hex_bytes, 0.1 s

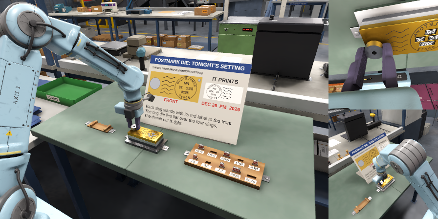R -133 475 693, 0 100 0, 90 0 -44, 25. Base. Camera 542, -3 51 86, 100 6 0

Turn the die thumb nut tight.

8008008008007FF80A70C800800800
